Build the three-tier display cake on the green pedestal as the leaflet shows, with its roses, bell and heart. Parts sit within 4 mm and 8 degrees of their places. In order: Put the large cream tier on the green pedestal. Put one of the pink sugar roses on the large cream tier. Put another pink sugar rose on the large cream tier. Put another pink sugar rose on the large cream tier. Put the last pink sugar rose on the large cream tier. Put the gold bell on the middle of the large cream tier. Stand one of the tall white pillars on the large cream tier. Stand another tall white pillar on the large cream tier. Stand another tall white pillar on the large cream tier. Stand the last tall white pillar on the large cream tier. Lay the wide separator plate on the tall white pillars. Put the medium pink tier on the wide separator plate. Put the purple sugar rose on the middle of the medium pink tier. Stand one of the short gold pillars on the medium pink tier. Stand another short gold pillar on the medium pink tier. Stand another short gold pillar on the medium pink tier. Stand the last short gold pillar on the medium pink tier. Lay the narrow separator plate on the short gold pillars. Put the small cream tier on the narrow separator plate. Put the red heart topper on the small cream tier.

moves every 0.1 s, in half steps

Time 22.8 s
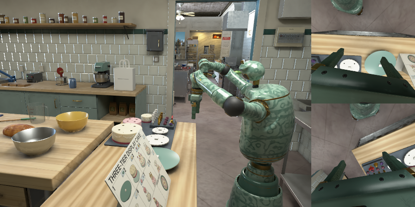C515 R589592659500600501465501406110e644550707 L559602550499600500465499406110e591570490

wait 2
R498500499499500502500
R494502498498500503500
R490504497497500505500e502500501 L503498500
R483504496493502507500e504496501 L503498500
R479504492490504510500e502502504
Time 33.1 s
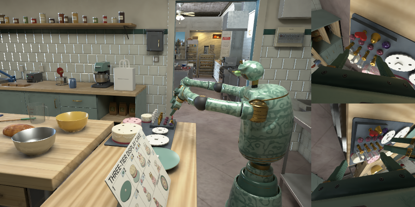C515 R536621700448574458529469410098e639590720 L531631664457582538487535407080e572588573

B509504510
R500498497 B510504512
B511505514
B513506516
B515507517
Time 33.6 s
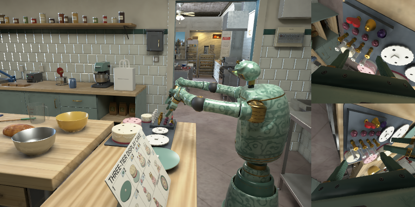C515 R524621692450574455534469411098e626590717 L521631655455582535492535407080e567588568

B516507519
B517508520
B518508521
B519508522
B519509523
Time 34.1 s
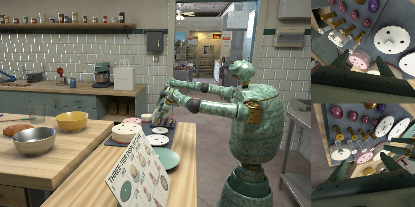C515 R506621678454574451541469414098e606590711 L505631641453582532499535407080e559588558

B520509523
B520509523
B520510524
B521510524
B521509524
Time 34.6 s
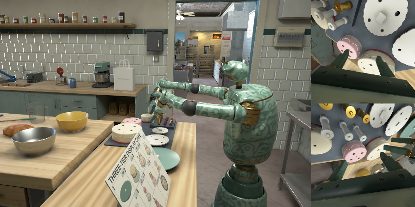C515 R487621660459574447548469418098e584590702 L490631623450582527507536407080e550588545

B520509524
B519509523
B519509522
B518508522
B517507520
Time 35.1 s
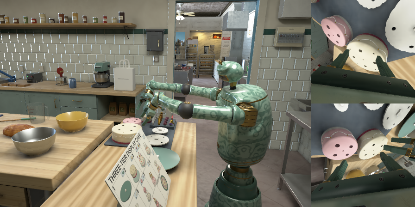C515 R471621641463574444555469423098e563589691 L476631605448582523515536408080e543588532

B516507519
B516507518
B514506516
B512506514
B511505513
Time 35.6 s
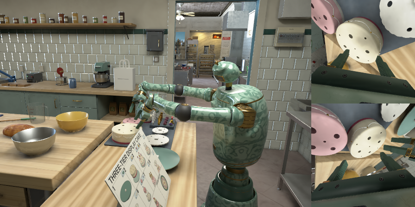C515 R460621627467574442560469426098e549590682 L468631592447582520521535409080e539588522

B509504511
B507503509
B506503507
B505502505
hold
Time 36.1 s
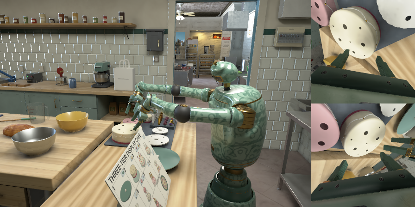C515 R455621620468574441562469428098e542590678 L464631585446582518524536410080e537588517

hold
hold
hold
hold
hold
hold
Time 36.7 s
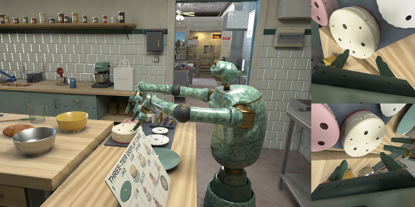C515 R455621621468574441562469428098e541590678 L464631585446582518524535410080e537588517

R492510497 L498500499
R482524494 L494502498500502503500
R471536492 L492504497
R469540492499502502500 L495504497500500503500
R475534494 L497502498500500503500
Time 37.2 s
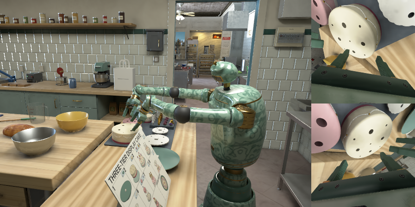C515 R450628619468574440562468428098e538593671 L463632585445581519522536409080e537589517

R483522496 L497502500
R490512497 L497502498502502501500
R494508498 L498500499
hold
R500500500
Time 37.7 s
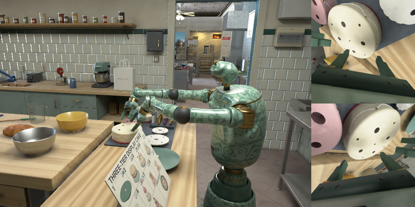C515 R447632618468573440561468428098e536595667 L462632585444581520521537410080e537589517

hold
hold
hold
R503504500 L500506503499500502500
R506512499 L501512506
R507518497 L503518510499500502500
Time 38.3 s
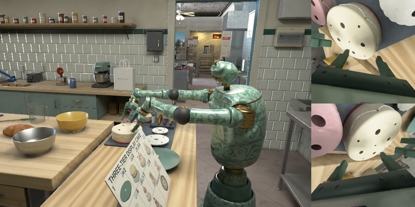C515 R447634618468574440561468428098e536596667 L462634585444580519521537409080e537590517

R506520495501500498500 L503520510
R505528496 L501528506
R505536496 L500534503
R505530493 L498530506
R505516489 L496516509
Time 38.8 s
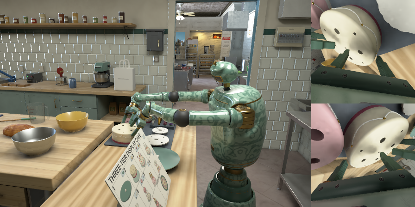C515 R448642617468574441561468427098e537600668 L461642587443580519521536409080e537594519

R509508487 L496506512
R509502487 L495500514
R509500484 L496500517
R508500481 L496500519
R508500479
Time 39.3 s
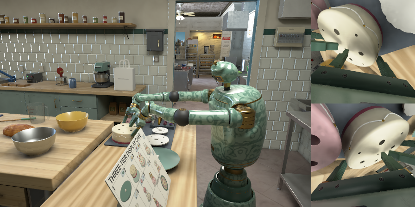C515 R449643616466575443560470426102e538600669 L460642588444581516522534409084e537595524

L497500518
R508500479494496498506 L497500518505504503506
R510500480494494498500
hold
hold
hold
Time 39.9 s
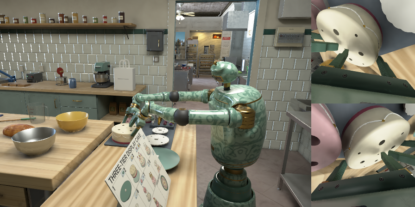C515 R449643616465575443559471425102e538600670 L460643589444581515522532408084e537595525

R508488479 L500488517
R508476479 L500474517
R509454477e495476494 L500454514
R512442477 L501442516508504503500
R511444478 L503442517
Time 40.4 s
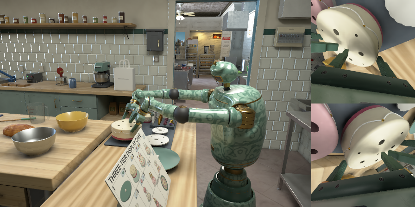C515 R449635616465575444559471425103e538595670 L460635589444581516522533408084e537591524

R510460480 L502456518
R510472480 L500468517
R511480478 L501480516
L501486516
R509492477
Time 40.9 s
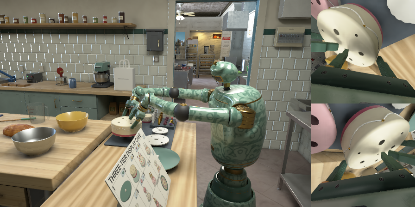C515 R449629616465575444559471425103e537593670 L460629589444581516522533408084e537588525

hold
hold
R511494478
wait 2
R521496461 L513494499
R531496443 L524494483e497492446
R543494425 L534494463
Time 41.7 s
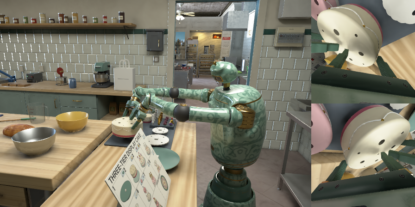C515 R450629614465575444559471425103e538593671 L461629587444581516522533408084e537587519

R553494412 L542494449
R560494398e500490497 L549494434
R566496390e495486489 L555494426506502502500
R570496385 L559494421
R569498390 L556496425
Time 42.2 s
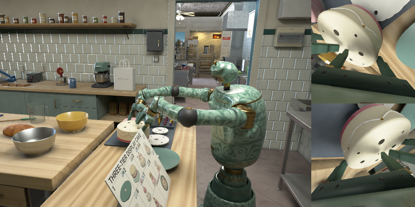C515 R462629594465575444559471424102e538589671 L474629567443581516523534409084e541585492

R562498399493492495500 L549496434
R554496414 L541496446
R546496429 L532496462
R538496443494492498500 L522494476
R529496457 L514494490
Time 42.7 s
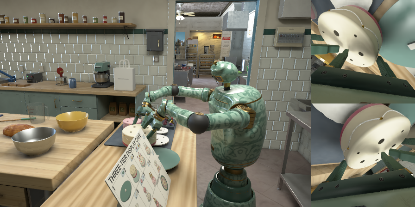C515 R474630575466575443559471425103e536587666 L486630548444581516523534409084e549585475

R523496465 L508494499
hold
hold
hold
hold
hold
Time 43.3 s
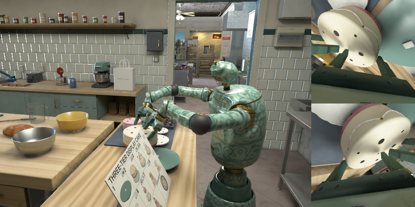C515 R475630573466575443560471425103e535586665 L487630546444581516523533409084e550585473

R524496466 L508494499
R533496450e494492481 L518494481
R543494433 L528494464
R550496423 L535494454
R560496410 L542494441
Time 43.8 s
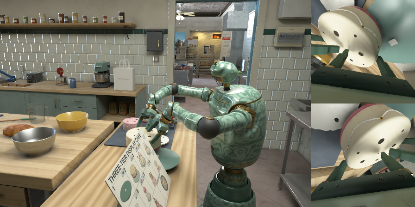C515 R482630562465575443560471425102e534584660 L495630535444581516523534409084e557586464

R564498400 L548494433
R566496397 L548496429
R565496402 L548496433
R560498413 L541496443
R553498425 L534496456
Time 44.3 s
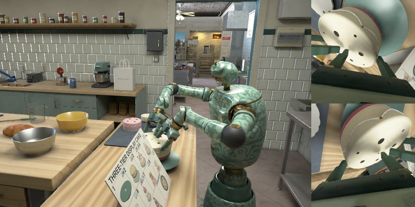C515 R494630541465575444560471425103e531580644 L507630514444581516523533409084e578589448

R543496440e497500459 L525494469
R535496451e499500470 L517494480
R527496463e500504480 L510494493
R523496472e499506487 L506494502
R521496478e500502490 L501494508
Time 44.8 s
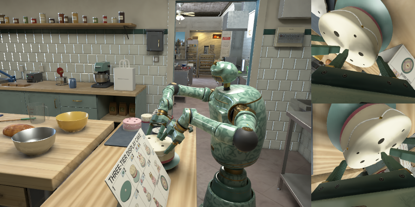C515 R498630534465575443560471425103e531579637 L512630507444581516523533409084e588590443

R517496483
hold
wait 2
R521500488493496495500 L498498516507506505500
R524504490493500495500 L502502518507510505500
R526504491494500498500 L502504518505510503500
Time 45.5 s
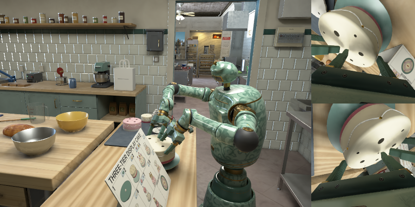C515 R499631535464575444558470424103e531578637 L512631508444581517521533408084e589590443

R524504490494498498500 L503502517506510502500
R519506487 L500504517
R518508486 L498506516
R516508484495494497500 L497506515
R516506484 L497502515
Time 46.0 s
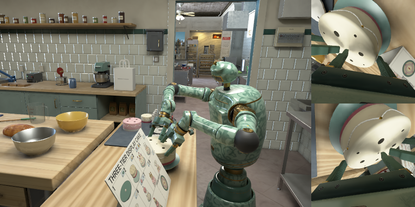C515 R501633535463574444557471423103e531579638 L513633508445582518519533408084e589591443

hold
L500496514
hold
hold
L497494515
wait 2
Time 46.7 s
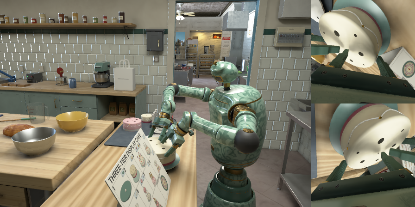C515 R501634535463575445556471423103e531580637 L513634508445582518519533408084e589591443

R515500486 L498498516
R514504488495496497500 L500502514
R510504493497498498500 L500502510503502502500
R505498496498498499500 L501498506502502501500
R504496501498498499500 L502496501502502501500
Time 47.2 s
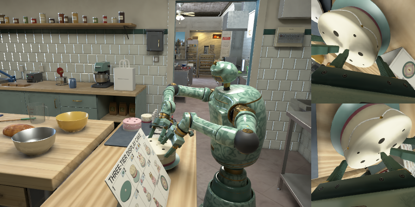C515 R501635536463575445556471422100e531580638 L513635508446582518519533407082e589591443

R502496504 L504496498502500501500
L504496498
R502496501500500500500
R500498500
hold
R500496500
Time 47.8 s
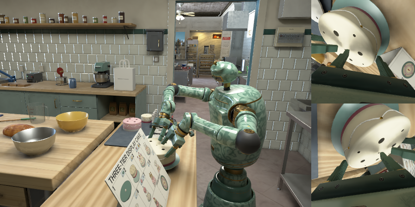C515 R501635536463575445556471423098e531580638 L513635507445582518519533408080e590591442

R499484504 L503492500
R499468509 L502486497
R499448509 L502484497
R499440512500500500497 L502486497
R504462535503500500500 L502484497
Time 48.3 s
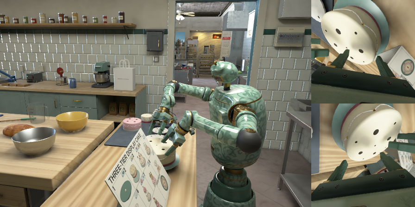C515 R500625538463575445556471423095e532575641 L513632507445581518519533408080e591591442

R510488561504498501500 L502482497
R513504585506498499497e513490575 L503478500
R517506600506498499494e520488588 L503474500
R517506608506498499500 L501472498
R518508609507498497497 L502474497
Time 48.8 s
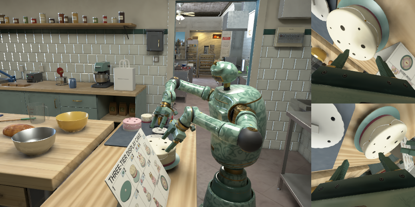C515 R503625561464577447557474422089e537572662 L514626506445581518519534408080e591589442

R518508609508500499500 L506482492
R518508609508500499496 L510492485500502500500
R518508609508498499500 L514500483
R517508610508498499497 L516504482500502500500
R515508609507498497500 L517504480
